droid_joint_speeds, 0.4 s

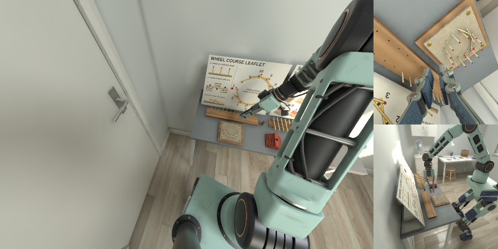R joints -11 36 -19 101 41 63 -113, 494 89 99, -13 43 -90, -98 10 19, 12. Torso joints 326. Camera -19 168 649, 48 26 -84, 47 -88 0

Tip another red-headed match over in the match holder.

[0.51, 0.73, 0.39, -0.94, 0.20, 0.59, -0.88, 0.91, 0.002]
